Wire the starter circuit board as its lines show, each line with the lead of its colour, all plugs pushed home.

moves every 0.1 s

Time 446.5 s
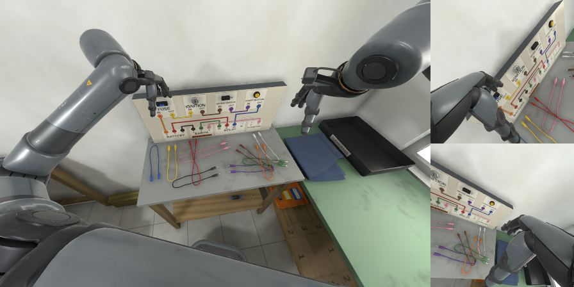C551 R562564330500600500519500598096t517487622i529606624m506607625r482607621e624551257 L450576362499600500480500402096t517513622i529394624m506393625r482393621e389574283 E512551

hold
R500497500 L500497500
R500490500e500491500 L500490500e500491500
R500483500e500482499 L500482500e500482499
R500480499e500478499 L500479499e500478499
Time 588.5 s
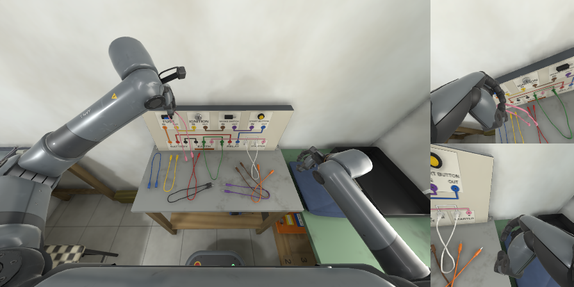C549 R593631337464592513556511582010t517528608i526565609m506544575r487540567e609601222 L464575355514599499527495404000t517462608i524449610m506456568r487459560e396571287 E500549

R528500499 L523496503500499496500e506488511
R534500499 L529496503500499495500e513492515
R538500499500500499500 L534496504500499494500e520498518
R535501499 L541496505499498492500
R529500500 L546496505499498491500
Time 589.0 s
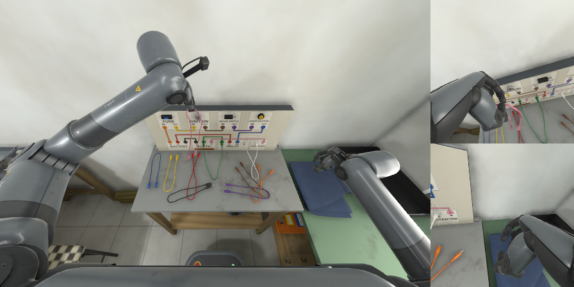C549 R611631337465593512556510582010t517528608i526565609m506544575r487540567e612597220 L483573358526597498529491405000t517462608i524449610m506456568r487459560e405569296 E500549

R523500500 L548497505500498492500t501495498i500505497m500500499r500500499
R515500499 L547498505500498492500t501495497m500500498r500499498
R507500499 L547498505500498491500t501494497i500506496
R502500500 L547498504500498491500t501493497m500499498r500499498
L548499505501498491500t501493496i499507495m500499498r500499498e531500511
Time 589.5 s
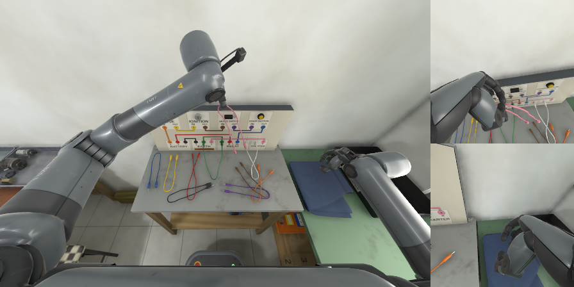C549 R616631337465593513556510582010t517528608i526565609m506544575r487540567e613595220 L510572361541591499530486406000t517462608i524449610m506455565r487458558e423570305 E500549

L548500505501498491500e531497510
L547500505500497491500
L548500505500497491500m500500499
L548499505501498491500
L547500505501498491500
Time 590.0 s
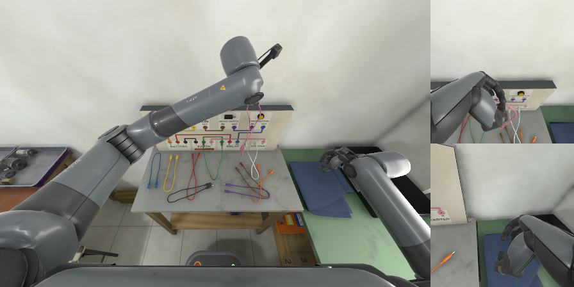C549 R616631337465593513556510582010t517528608i526565609m506544575r487540567e613595220 L537571364555584502532481407000t517462608i524449609m506455563r486457557e441569309 E500549

L547501505501498491500
L546503505501498491500e528494501
L544507505501498491500e523486503
L541512505501498492500e518482503
L537517505501498493500e519492499
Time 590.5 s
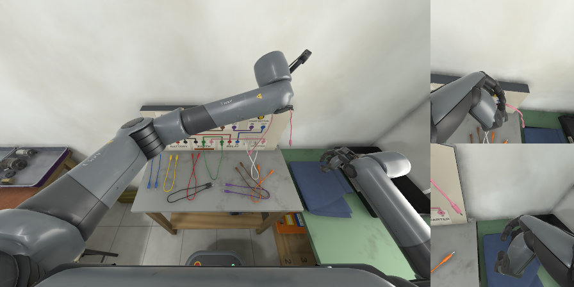C549 R616631337465593513556510582010t517528608i526565609m506544575r487540567e613595220 L563575367567575505532477408000t517462608i524449609m506455563r486457557e456564311 E500549

L534522504501498493500e522504495
L529525503500498494500e521509493
L523526502500499495500e516510493
L514530497501499497500
L504533490
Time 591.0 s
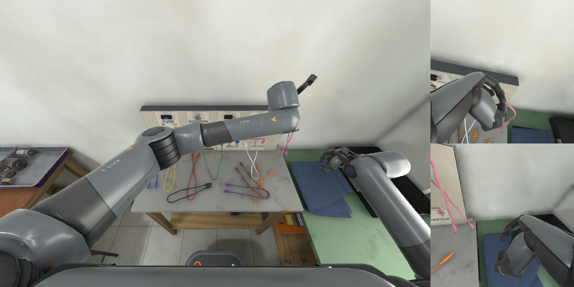C549 R616632337465593513556510582010t517528608i526565609m506544575r487540567e612595220 L575591367572569507532476409000t517462608i524449609m506455563r486457557e466568307 E500549

L496535482500499501500t501494497i500506496
L491533475499499503500t501496498i500504497
L484529466499500506500i500504498m500500502r500501501e483516498
L480524461499500509500m500501503r500501502e481511500
L479525460499500510500t501495498i500505497e485512498
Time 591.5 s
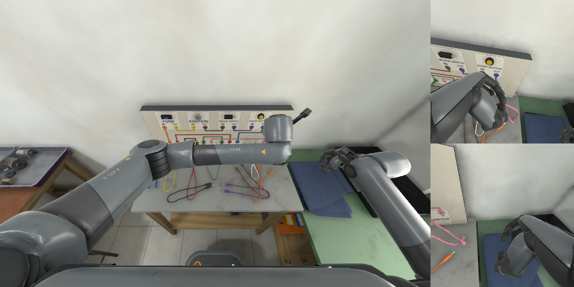C549 R616631337465593513556510582010t517528608i526565609m506544575r487540567e613595220 L568607350565576507535478409000t517462608i524449609m506456566r487458558e459578305 E500549

L480528461499500510500m500500501e487513496
L481532463499500509500t501494497i500506496m500499499r500500499e489513495
L482535464499500509500t501493497m500499498
L482536467499500509500t501493496i499507495r500499498
L483538469499500508500
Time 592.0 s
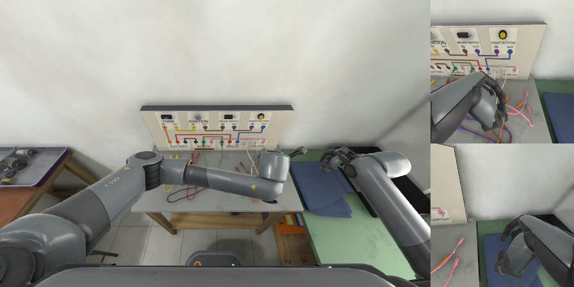C549 R616631337465593513556510582010t517528608i526565609m506544575r487540567e613595220 L558626330551586506539483409000t517462608i524449609m506455564r486457557e453586302 E500549

L485540471499500507500t501494497i500506496m500500499e496513492
L486542472499500507500t501496498i500504497e497517488
L486543474499499507500i500504498m500501501r500501502
L488544475499499506500m500501502
L489546478499500505500m500501503r500501503
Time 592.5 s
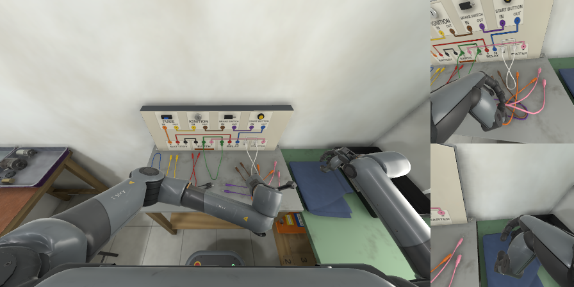C549 R616632337465593513556510582010t517528608i526565609m506544575r487540567e613595220 L550650315540591505542487410000t517462608i524449609m506456565r487458558e452596295 E500549

L490546481499500504500e501513489
L492542485499500503500e503510491
L494536489500500503500m500500501e504509491
L496527493500500502500e503507493
L498517496
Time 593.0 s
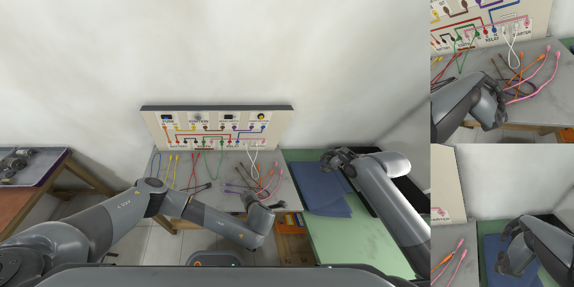C549 R616631337465593513556510582010t517528608i526565609m506544575r487540567e613595220 L546670309536593505542488410000t517462608i524449610m506456567r487458560e453601290 E500549

L499508498
L499502499
hold
hold
hold
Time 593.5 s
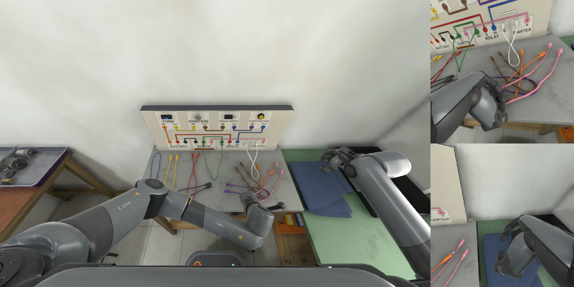C549 R616631337465593513556510582010t517528608i526565609m506544575r487540567e613595220 L546671309536593505542488410000t517462608i524449610m506456567r487458560e453602289 E500549

hold
Lt500500499i500499499m500500502r500501502
Lt500506499i501492499m500500505r500501505
Lt500510500i501487499m500500506r500501506
Li501488500m500500505r500501505
Lt500506500m500500503
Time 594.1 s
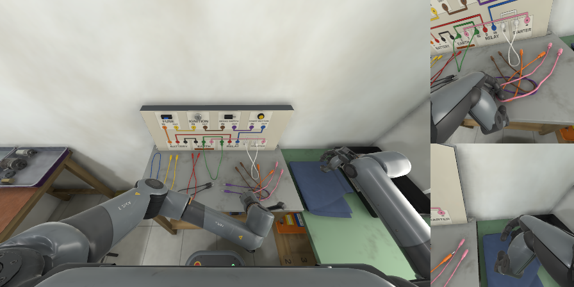C549 R616631337465593513556510582010t517528608i526565609m506544575r487540567e613595220 L546671309536593505542488410007t517470608i525438608m506456573r487460566e453602289 E500549

Lr500500501
hold
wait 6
L500499500
L500495500
L500491500
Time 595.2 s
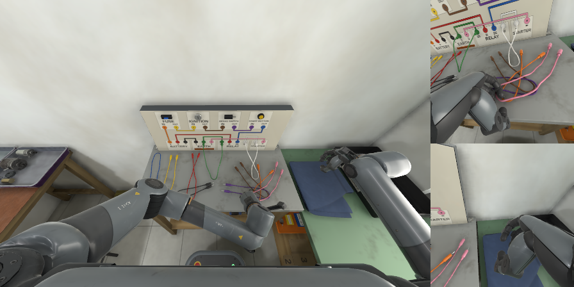C549 R616631337465593513556510582010t517528608i526565609m506544575r487540567e613595220 L546670309536593505542488410010t517472607i526435609m506456575r487460567e453602289 E500549

L499485500
R499500500500501500500 L496479501
R495503502501505500500 L488474503e486491509
R491506505501510500500 L477472505500499501500e477489511
R486509508501516499500 L464477508500498500500e465490508
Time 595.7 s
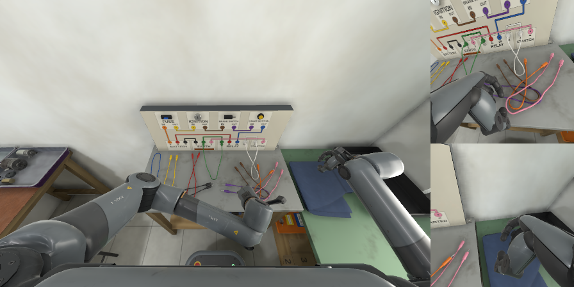C549 R614633338466592516563510577010t517528608i526565609m506544575r487540567e610598221 L541658310535593505543488410010t517472607i526435609m506456575r487460567e446599293 E500549

R481512511502521499500 L455484510e456490505
R477514513503525498500 L451488510500498500500e453488501
R475516514503527498500 L451490510e453486498
R475516515503529498500 L451491511500498500500e453484495
R475517516503529497500 L451491511500498500500e454482492
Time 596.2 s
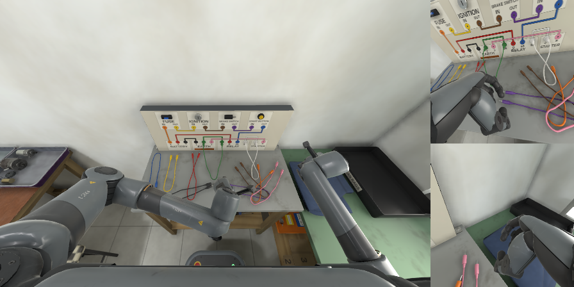C549 R603641346480592534592505540010t517528608i526565609m506544575r487540567e596612230 L515651315536593506546488412010t517472607i526435609m506456575r487460567e420591293 E500549

R475517516503529497500 L450490511500498500500e454478488
R474517516502529497500 L450490510500498500500e456476485
R474516516501529496500 L451491510500498500500e458473482
R475516516501529496500 L452491511500498500500e461471480
R475518516501529496500 L451490511500498501500e463469477
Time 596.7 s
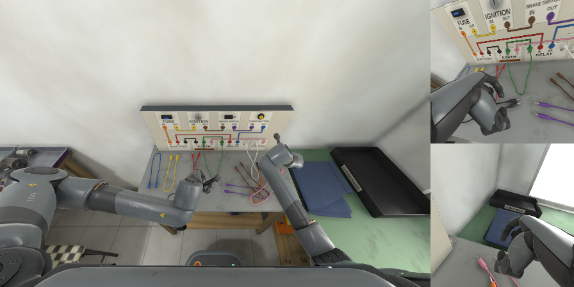C549 R590650355507591541599499485010t517528608i526565609m506544575r487540567e575620251 L487645321536593508549488414010t517472607i526435609m506456575r487460567e396577283 E500549

R475520516500528496500 L450490510500498501500e465467473
R478521514500524497500 L451490510501498500500e469465471
R484523510500519498500 L451490511501498500500e474465470
R492522505500511499500 L451490510500498500500e478464469
R497518501500504500500 L451490510500498500500e483465469
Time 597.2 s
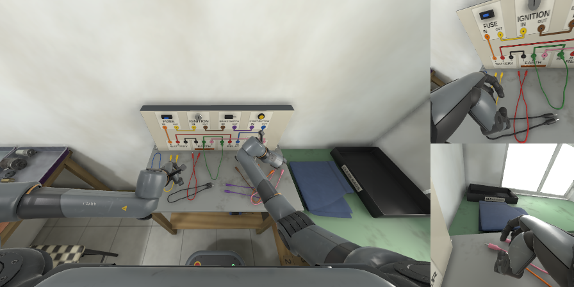C549 R581662361528590534585494447010t517528608i526565609m506544575r487540567e559615270 L459640326535593510552489416010t517472607i526435609m506456575r487460567e380557267 E500549

R500510499 L452490510500498500500e486465470
L451489510500498500500
L450489511501498500500
L451491511501498500500
L457492510500498500500
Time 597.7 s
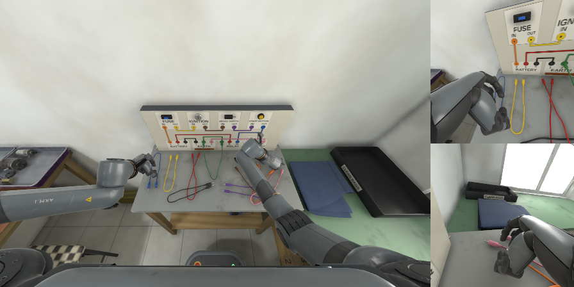C549 R580664361527590534585494447010t517528608i526565609m506544575r487540567e559615271 L432634332535593512555489417010t517472607i526435609m506456575r487460567e375540251 E500549

L464492508500498500500
L473494506
L481496503500499500500
L490498502
hold
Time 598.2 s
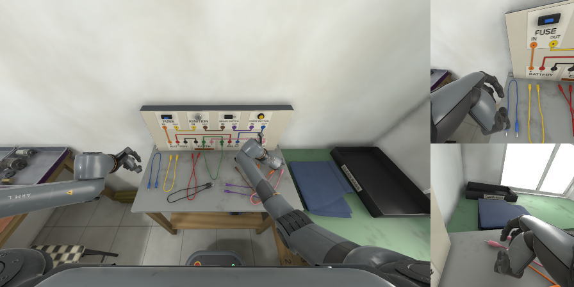C549 R580664361527590534585494447010t517528608i526565609m506544575r487540567e559615271 L419631335535593512557489419010t517472607i526435609m506456575r487460567e375535246 E500549

L500500500
hold
R501501500t500502500i500497500
R503503499500502500500t500501499i500499499
R507506499500503500500t501504498i500496498m500500498r500501498
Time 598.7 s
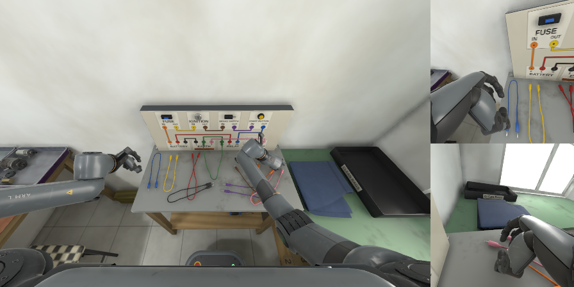C549 R581665361528590533584494445008t517529607i525563608m506544575r487540567e559615271 L418631335535593512557489419010t517472607i526435609m506456575r487460567e375535246 E500549

R511514498500505500500t500503500i500498500m500501500r500501500
R514520498500506500500t500501500i500497500m500500499r500500499
R509517499500504500500t500504499i499495499m500500497r500500497
R503510499t500498500i500500501m500500501r500500501
R500505499t500502499i500498499m500500501r500500501
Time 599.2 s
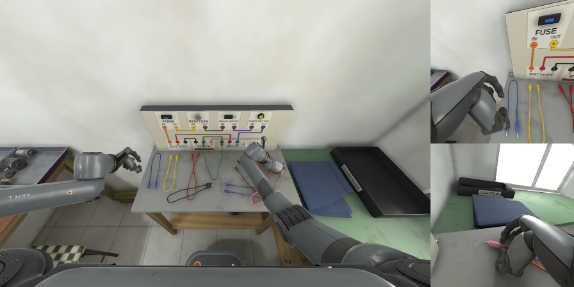C549 R586673360530590531580494440003t518532606i525559608m506544573r487540565e558614274 L418631335535593512557489419010t517472607i526435609m506456575r487460567e375535245 E500549

R500503499t499499501i500503501m500500502
Rt500500501m500500501r500500502
hold
R500504500t500499501r500500503
hold
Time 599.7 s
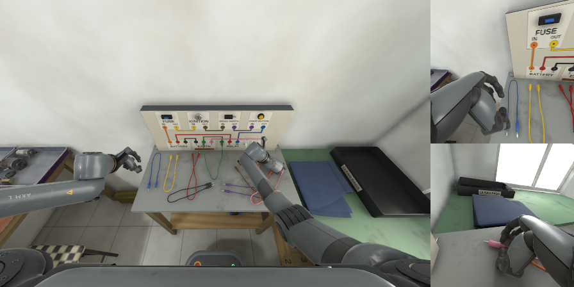C549 R586673361530590531580494440004t518532607i525561609m506544575r487540565e558614274 L419631335535593512557489419010t517472607i526435609m506456575r487460567e376535246 E500549

hold
hold
R501503500t500502501i500498500
Rt500504500i500495500r500500501
R501503499t500504500
Rt500504500i500495500
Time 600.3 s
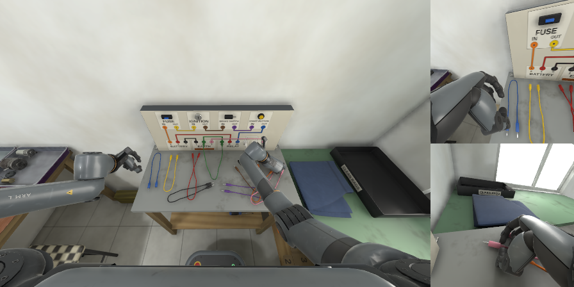C549 R586673360530590531580494440000t518535607i525557609m506544575r487540566e559614274 L419631335535593512557489419010t517472607i526435609m506456575r487460567e376535246 E500549

Ri500495500
Rt500503500i500495500
Rt500500499i500498498
Rt501503497i500496496m500500497r500500499
Rt501507496i500493495r500500497
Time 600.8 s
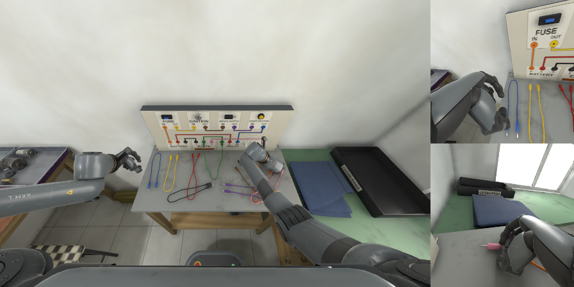C549 R586673360530590531580494440000t518536607i525554608m506544574r487540565e559614274 L419631335535593512557489419010t517472607i526435609m506456575r487460567e376535246 E500549

Rm500500497
Rt501508497i500493497m500500497r500500497
Rm500500497r500500497
R500498499m500500497
R500493499t501508497i499493496m500500497r500500497
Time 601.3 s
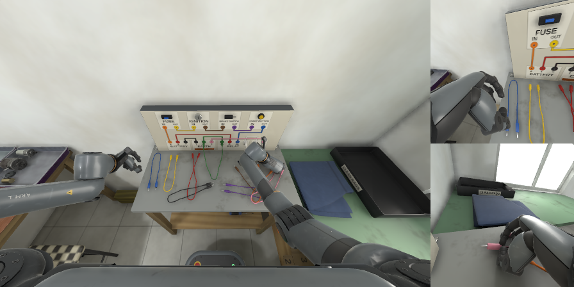C549 R586673360530590531580494440000t517537607i524553608m506544569r487540561e559614274 L419631335535593512557489419010t517472607i526435609m506456575r487460567e375535246 E500549

R500486500t501507497i499494497m500500497
R499480501501499501500t501504498i500496498m500500497r500501497
R495474502503496504500t501503499i500497499m500500497
R490471504506493508500r500501499
R484476507509489514500m500501499r500501500
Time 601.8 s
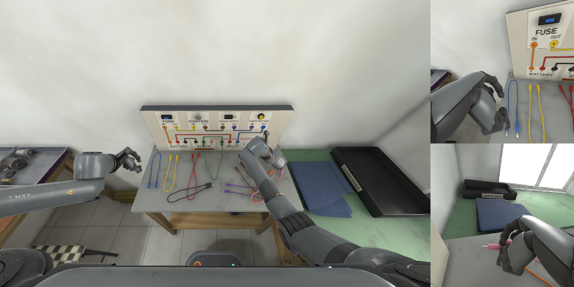C549 R583661361522590537583502445000t517537607i524553609m506544565r487541557e560616269 L419631335535593512557489419010t517472607i526435609m506456575r487460567e375535245 E500549

R479482510511485519500e508509478
R478485511511484521500e518505482 L500500500
R478488513509484522500m500500501r500500501e525500489
R481496518505487519500e525495502
R487506522502491513500m500499502r500500502e516493512
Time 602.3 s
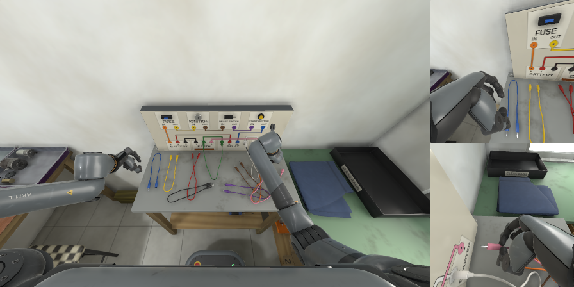C549 R570654369476582552586542473000t517537607i524553609m506545565r487542558e569618263 L418631335535593512557489419010t517472607i526435609m506456575r487460567e375535246 E500549

R493511520501495507500m500499502e505494513
R497511514m500499502r500499502e500496511
R499506507t501504498i499496498m500500502
Rt502505498m500500501
Rt501504498m500501498r500501499
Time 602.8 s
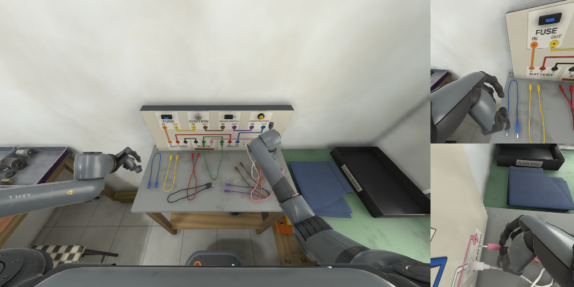C549 R567657375469580551585548477000t517537607i524553609m506544568r487541560e570616267 L418631335535593512557489419010t517472607i526435609m506456575r487460567e375535246 E500549

Rr500501498
R501501501499501501500
R501501504497506504500m500500499r500500498
R501501506496511507500
R500502506496510506500
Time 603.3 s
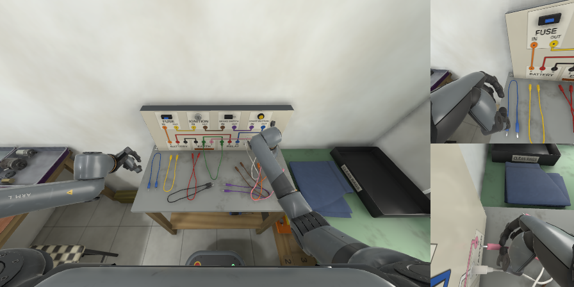C549 R568658377469580551579551468000t517537607i524553609m506545565r487542558e568615271 L418631335535593512557489419010t517472607i526435609m506456575r487460567e375535246 E500549

R500501504497507504500e500494510
R501499503499504502500e504496506
R502499503
R501498502
R501496502
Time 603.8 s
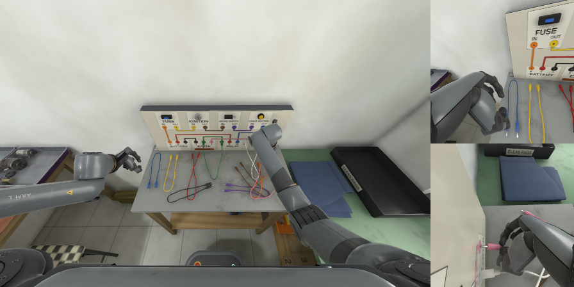C549 R568658379469580551575554461000t517537607i524553609m506545565r487542557e568613274 L418631335535593512557489419010t517472607i526435609m506456575r487460567e375535246 E500549

R501495501501500500500
R502494500
R503493501502501500500t502505498i500495497m500500499r500501500
R503492502503501500500t502506498i500494497
R502492503503501500500t502507497i499493496m500500499r500501499
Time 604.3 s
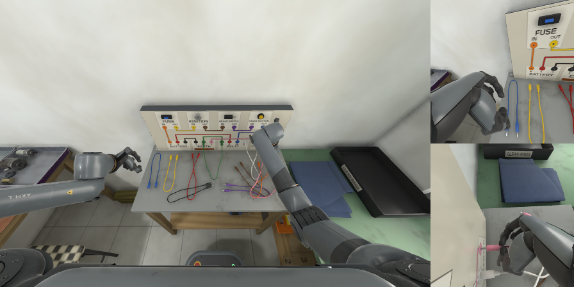C549 R569655379470579554574555462000t516537608i524553609m506545565r486543557e569613274 L418631335535593512557489419010t517472607i526435609m506456575r487460567e375535246 E500549

R502494503502501500500t502508496m500500499
R501496503t503509495i500491495
hold
hold
R498498506
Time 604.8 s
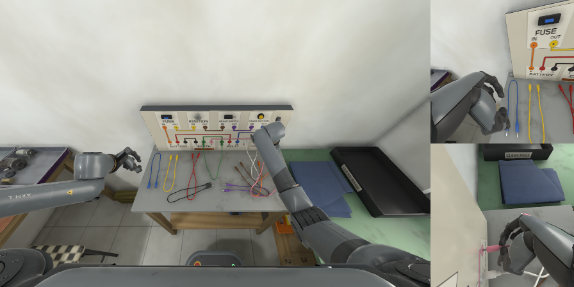C549 R570653379470578555574555462000t515538607i524553609m506545564r486543556e569613273 L418631335535593512557489419010t517472607i526435609m506456575r487460567e375535246 E500549

R498498509
R498498513501499500500
R498498516
R497498516
R496498516 L499501502
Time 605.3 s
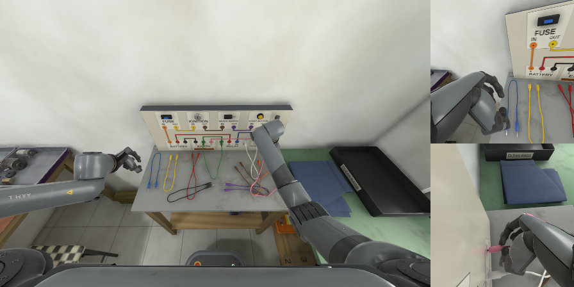C549 R570653383470578555574555461000t512539607i525555609m506545564r486543556e568611278 L418631336535593512557489419010t517472607i526435609m506456575r487460567e375535247 E500549

hold
hold
hold
hold
R499498504t507507498 L500501502
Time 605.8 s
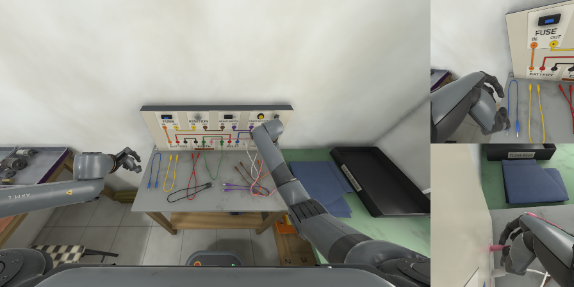C549 R569653384470578555574555462000t511540606i525555610m506545564r486543556e568611278 L418631335535593512557489419010t517472607i526435609m506456575r487460567e375534246 E500549

R499499501t507502499i500494495m500500502r500499502
Rt505494501i500503498m500499507r500497506 L500501502
R498499502t504489502i501509499r500499506
R499498502t504487503i501510500m500500506r500498507
Rt505487504m500500506r500500506
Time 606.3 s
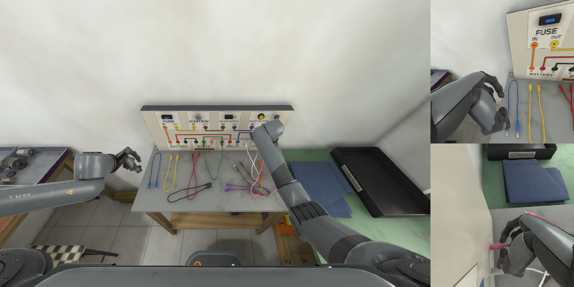C549 R569653383470577556574556463005t516531607i525562609m506544571r487541563e568611277 L418631335535593512557489419010t517472607i526435609m506456575r487460567e375535246 E500549

R501501500t502496500r500499504
R501500498 L501500500
R502496496
R503492495
R504488492
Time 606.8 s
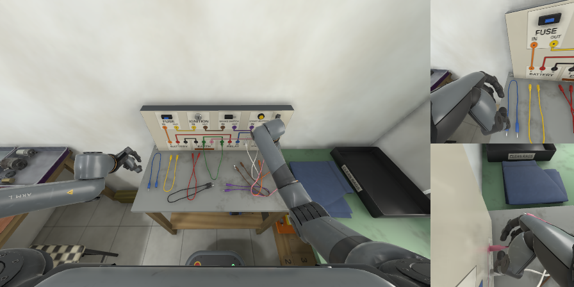C549 R570651382470578555574556463011t518527608i526566609m506544575r487540567e569612276 L419631335535593512557489419010t517472607i526435609m506456575r487460567e375535246 E500549

R506485487500501499500
R510485479499503495500 L499500500
R515490471497506491500e508507483
R518503465495509488500e508507481
R520515462493511485500e505508480
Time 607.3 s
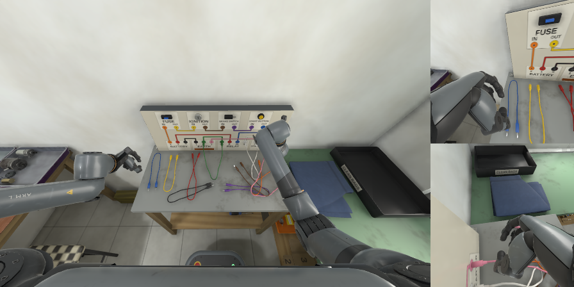C549 R577647369485583554577545454011t518527608i526566609m506544575r487540567e572615267 L418631335535593512557489419010t517472607i526435609m506456575r487460567e375535246 E500549

R520521462491512484500e501507483
R519522464490511484500e492507485
R515524470491509488500e490506489
R511525478493507492500
R506522488496504495500
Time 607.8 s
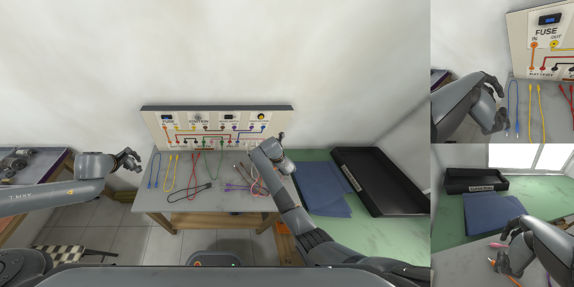C549 R588659351515590541574517435011t518527608i526566609m506544575r487540567e570619260 L418631335535593512557489419010t517472607i526435609m506456575r487460567e376535246 E500549

R502518496
R500511499500501500500
R500503500
hold
hold
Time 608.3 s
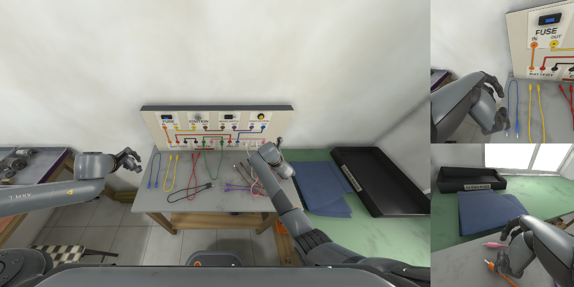C549 R588664350517590539573515433011t518527608i526566609m506544575r487540567e569619259 L418631335535593512557489419010t517472607i526435609m506456575r487460567e375535246 E500549

R503503500t500503500i500497500
R505508499499501500500t500501500i500499500
R508517498499502500500t500504498i500496498m500500498r500500498
R509522499499502500500t500503500i500497500m500501500r500501500
R507517499t500502499i500497499m500500499r500500499
